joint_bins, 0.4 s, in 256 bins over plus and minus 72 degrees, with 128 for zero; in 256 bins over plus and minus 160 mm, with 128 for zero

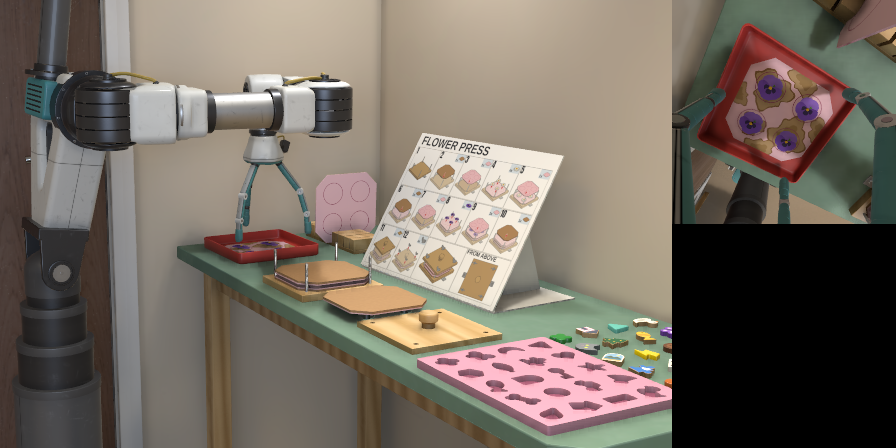R joints 97 11 -90 89 -90 90 -13, 488 108 53, 0 0 -100, 1 -100 0, 172, tips 0 -93 199, 80 46 200, -80 46 200. Torso joints 258. Base. Camera -489 -1997 518, 47 86 -19, 88 -48 0

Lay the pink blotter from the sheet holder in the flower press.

139 126 136 116 137 139 120 196 128 142 128 116 122 128 140 121 128 128 128 128 128
